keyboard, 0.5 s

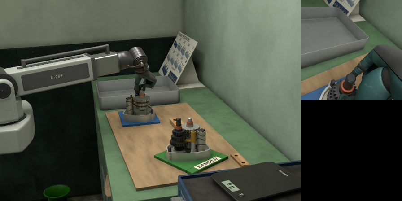R -70 554 1869, -31 92 23, 66 4 75, 14, tips 15 24 122, 15 70 123, 6 36 85, -9 31 76, -17 31 66. Base. Camera 695, -1 31 95, 100 4 0

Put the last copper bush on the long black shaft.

> r12 w1
